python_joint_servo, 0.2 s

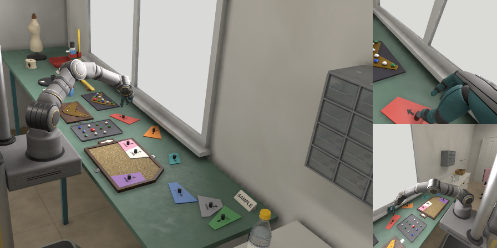R joints -46 60 -31 66 -106 -33 146, 582 359 848, -14 34 -93, 92 39 0, 18, tips 13 18 104, 13 61 106, 6 37 62. Torso joints 511. Base. Camera -314 -1453 1739, 53 73 -44, 83 -55 9
arm.servo_j([-0.797, 1.040, -0.535, 1.156, -1.843, -0.581, 2.554])
arm.gripper.move(0.018)
arm.move_thumb(0.013, 0.018, 0.104)
arm.move_index(0.013, 0.061, 0.106)
arm.move_middle(0.006, 0.037, 0.062)
torso.move(0.511)
base.move(0.000, 0.000, 0.000)

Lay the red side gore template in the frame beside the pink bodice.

arm.servo_j([-0.799, 1.042, -0.535, 1.153, -1.844, -0.581, 2.557])
arm.move_thumb(0.013, 0.018, 0.105)
